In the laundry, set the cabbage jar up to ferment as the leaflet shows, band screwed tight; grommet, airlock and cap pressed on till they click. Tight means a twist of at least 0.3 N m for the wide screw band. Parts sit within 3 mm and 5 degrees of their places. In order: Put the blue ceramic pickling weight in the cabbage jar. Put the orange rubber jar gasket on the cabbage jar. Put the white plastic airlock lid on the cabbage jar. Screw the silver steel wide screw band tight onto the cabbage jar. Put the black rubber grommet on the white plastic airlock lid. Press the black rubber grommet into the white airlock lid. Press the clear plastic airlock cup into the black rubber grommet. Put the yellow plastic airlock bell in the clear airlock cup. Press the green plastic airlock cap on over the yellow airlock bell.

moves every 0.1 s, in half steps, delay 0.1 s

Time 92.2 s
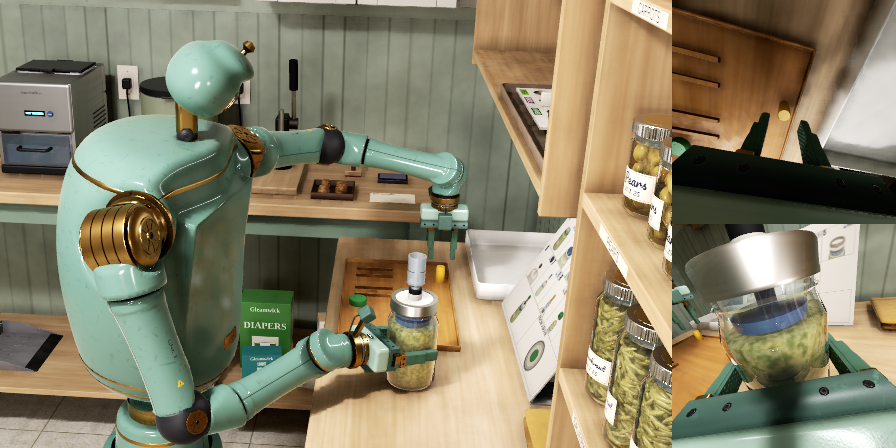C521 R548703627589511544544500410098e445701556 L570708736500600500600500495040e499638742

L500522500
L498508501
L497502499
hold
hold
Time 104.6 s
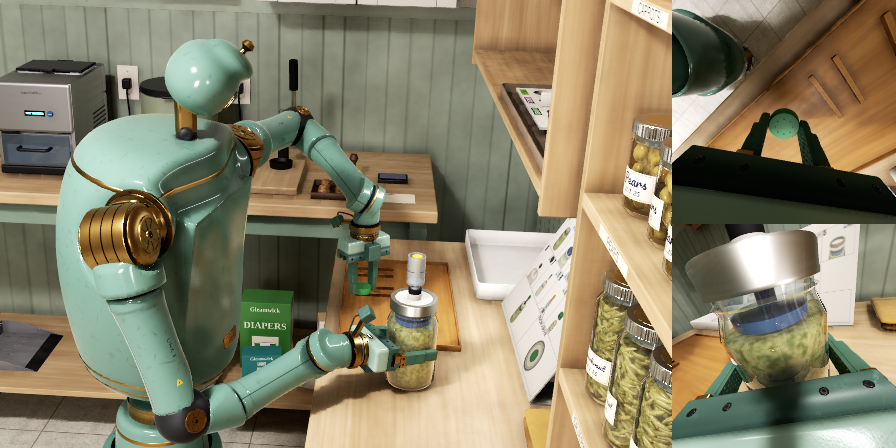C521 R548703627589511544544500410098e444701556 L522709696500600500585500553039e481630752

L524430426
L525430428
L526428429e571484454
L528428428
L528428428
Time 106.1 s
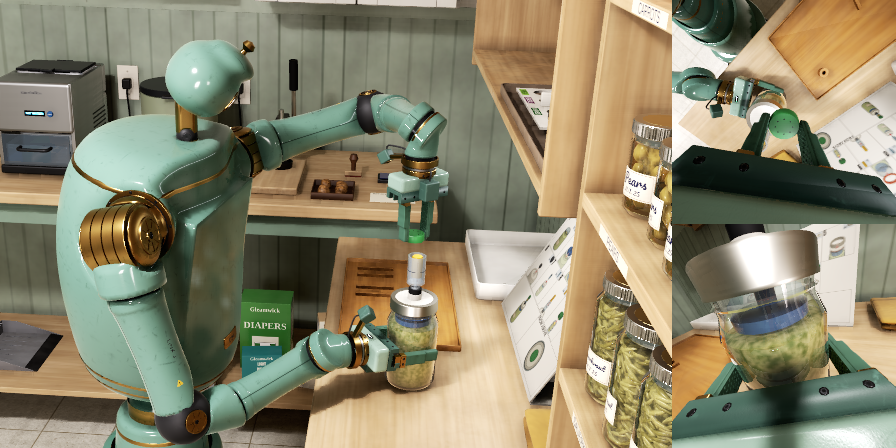C521 R548703628589510544544500410098e444701556 L544654637499600501584500553039e524608707

L499500443
L499506466
L498506485
L498502497
hold
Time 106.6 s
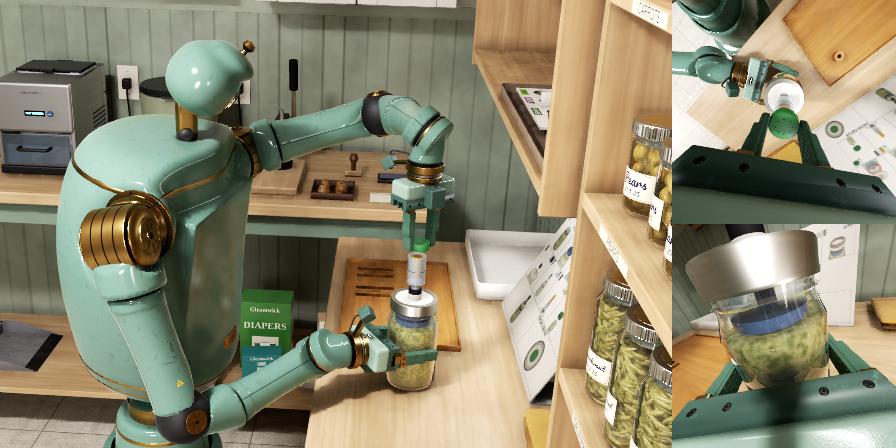C521 R548703628589511544544500410098e444701556 L544653624500600500584500554039e527606695

hold
hold
L498504501
L497510502
L497516502
L498520501
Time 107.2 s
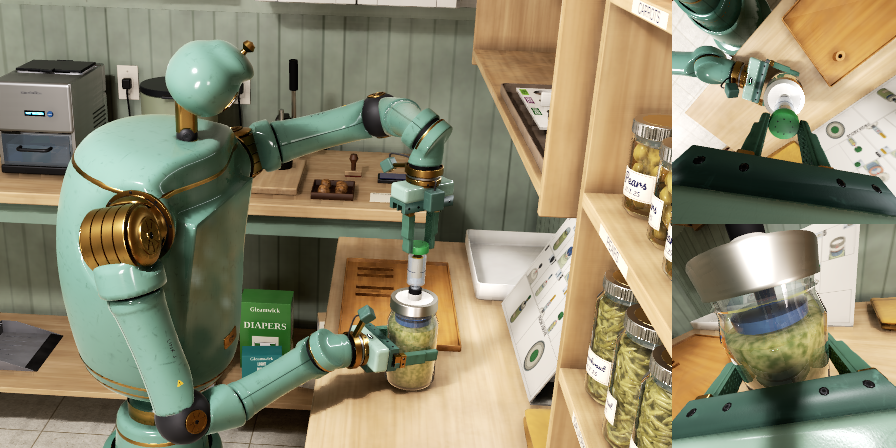C521 R548703628589510544544500410098e444701556 L544654624500600500584500553039e527607695

L498516501
L498510501
L498504501
hold
hold
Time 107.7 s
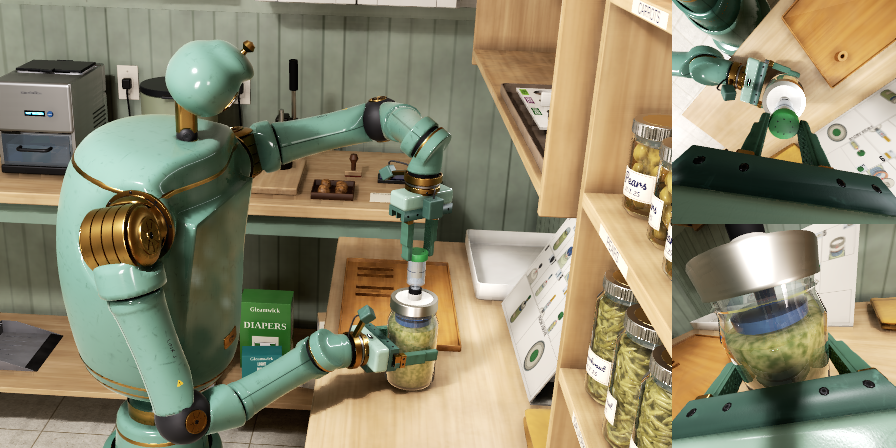C521 R548703628589510544544500410098e444701556 L543658624500600500585500553039e528609695

L500504500
L500508500
L498512501
L498514501
L498514501
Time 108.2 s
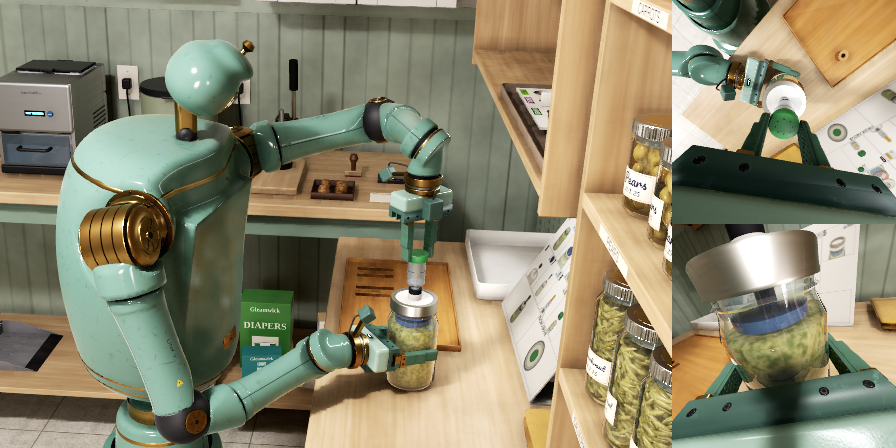C521 R548703628589511544544500410098e444701556 L543659624500600500585500553039e528610696

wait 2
L499508503
L499504503
L499498503
L498494501
hold
L500494500
hold
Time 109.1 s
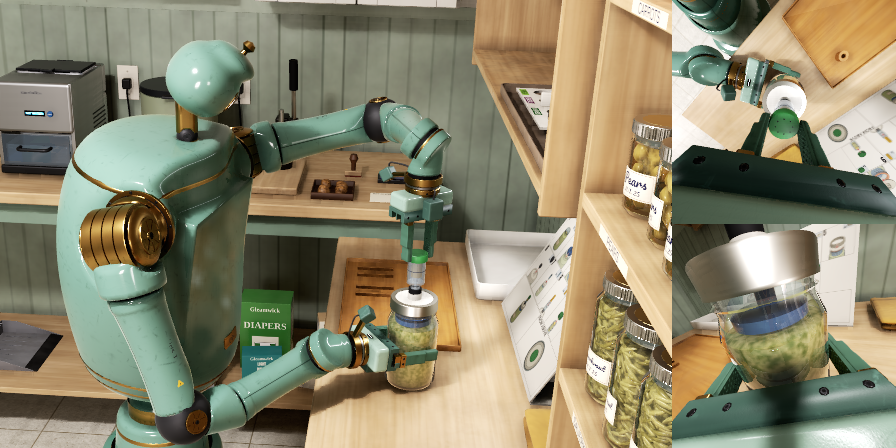C521 R548703628589511544544500410098e444701556 L543658624500600500585500553039e528610696

hold
hold
R498502501500500500512 L498494501499500498518
hold
R500502500
hold
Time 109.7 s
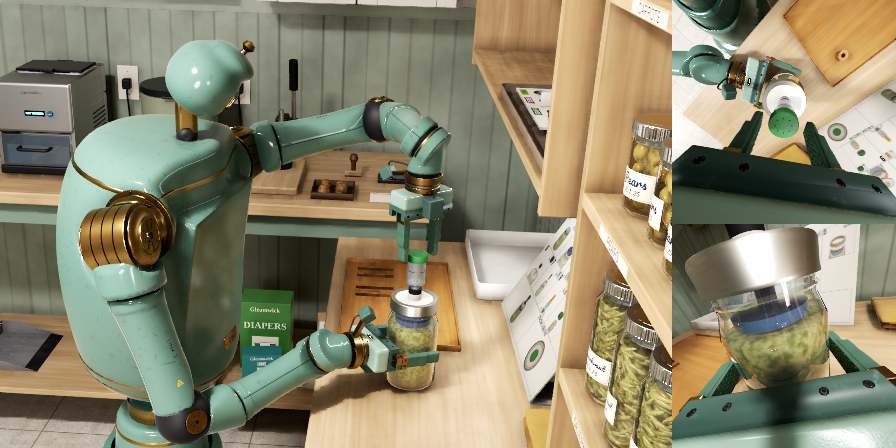C521 R548703628589511544545500410110e444701556 L543658624500600499585500553057e528610696

R496500498 L500496500
R487498494 L498486501
R472494488 L492474502
R458490480 L482468508
R446490476 L463472517500500500521
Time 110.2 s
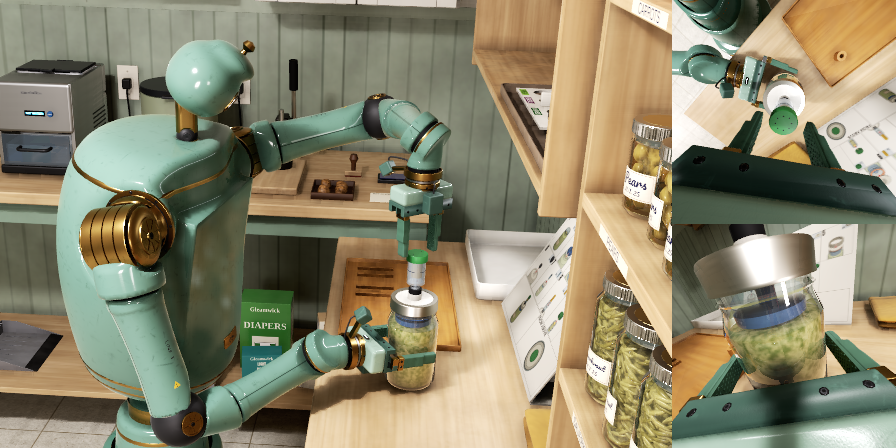C521 R545703626589511544544500410110e442702554 L543655624500600500585500553057e527608696

R443490473 L441478525
R442490472 L423486531501500502527
R443490473 L414494532
R455492478 L416500531
R470494485 L425504530e487496526
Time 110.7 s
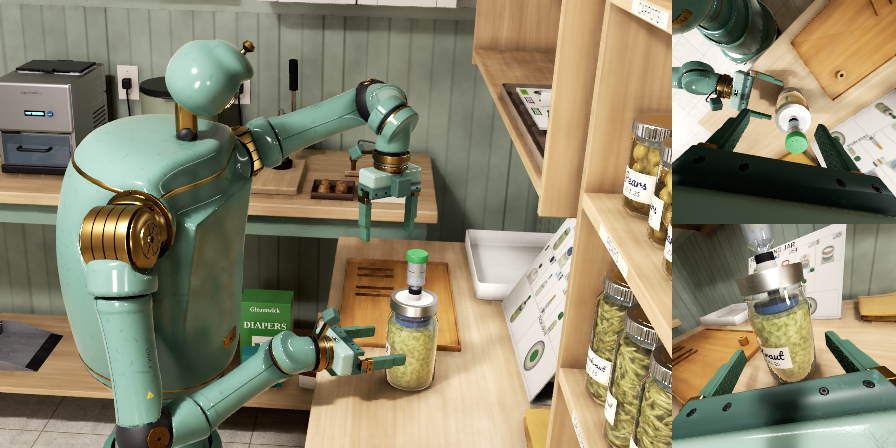C521 R530701619589511544544500410110e430702544 L527650631500600500584500553090e523602704

R483496491 L441504525
L461504516
L479502508
L490500503
hold
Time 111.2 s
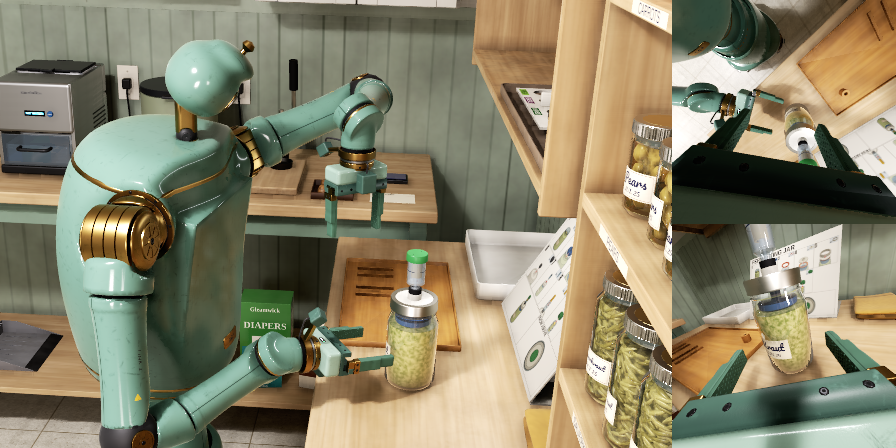C521 R526700617589511544544500410110e426702542 L514651637500600499584500554090e520601710

hold
hold
hold
hold
hold
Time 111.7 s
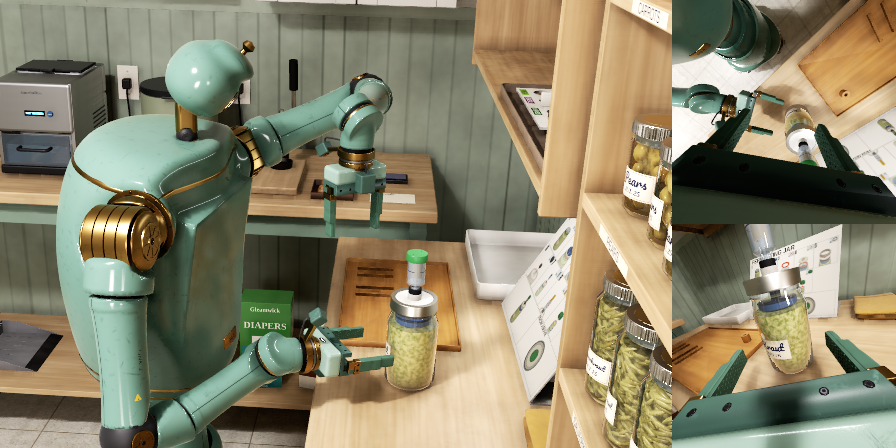C521 R526700617589511544544500410110e426702542 L513651637500600500584500554090e520601710

hold
hold
hold
hold
hold
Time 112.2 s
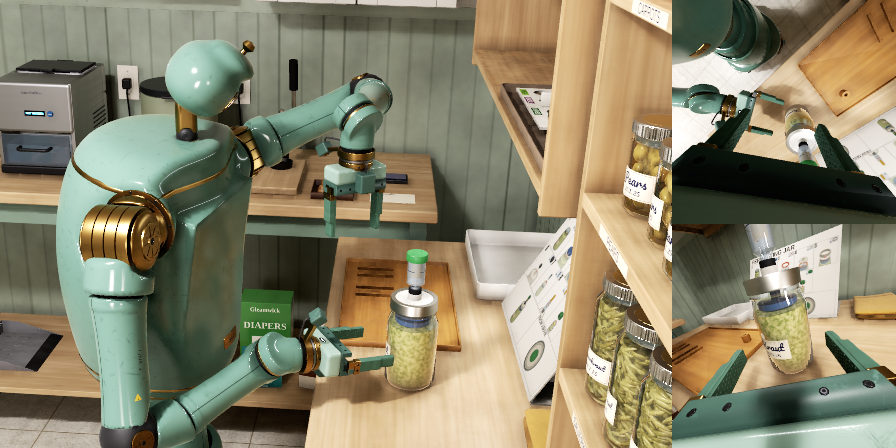C521 R526700617589511544544500410110e426702542 L513651637500600500584500554090e520601710

done
